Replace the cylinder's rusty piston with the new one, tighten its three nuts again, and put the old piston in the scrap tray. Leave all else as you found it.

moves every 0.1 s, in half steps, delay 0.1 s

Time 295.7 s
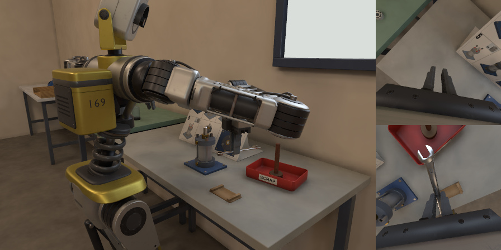C515 R544587472500600500545500411012e560539402 L457573591517591537591500458016e376519564

R523474556500398500500
R517486563502398499500
R517494570502398499500
R514498574502398499500
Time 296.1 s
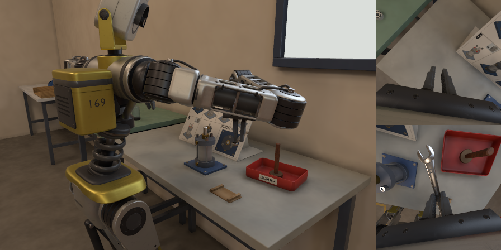C515 R549581484499600500594501467012e562537414 L457573591517591537591500458016e376519564

R514500574502398499500
R514500574502398499500
R512502570502398499500
R511506564502402499500
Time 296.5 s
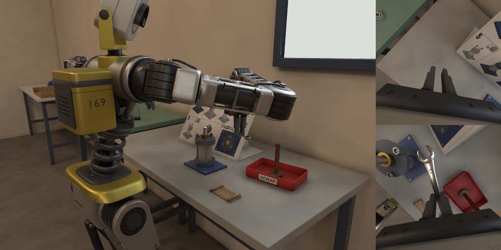C515 R552580500500600500591501542012e562536429 L457573591517591537591500458016e376519564

R511514551502414499500
R506522537500426500500
R504526520500446500500
R502524508502466499500
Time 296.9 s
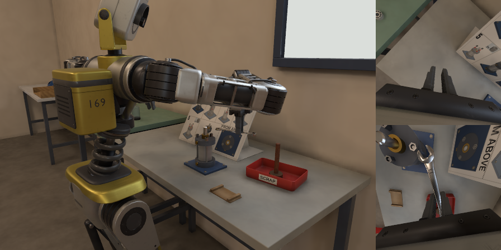C515 R554584511500600499547501588012e559535440 L457573591517591537591500458016e376519564

R500520500502484499500
R500514500500494500500
R500506500
hold
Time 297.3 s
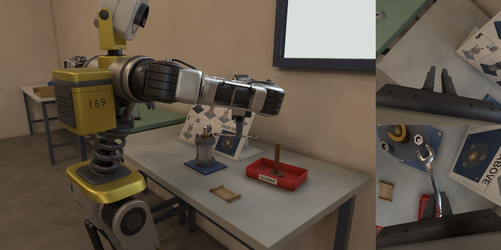C515 R554588512500600500532500595012e559536440 L457573591517591537591500458016e376519564

hold
hold
R495500503
R491500505
R489500501
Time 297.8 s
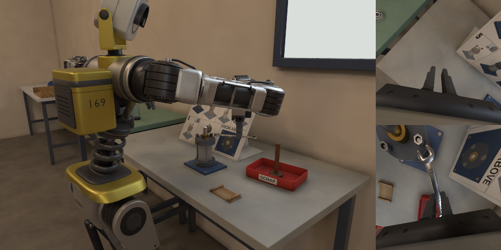C515 R554588513500600500532500595012e559536441 L457573591517591537591500458016e376519564

R489500492500502500500
R487500480500516500500
R481498469500530500500
R480498466498534501500
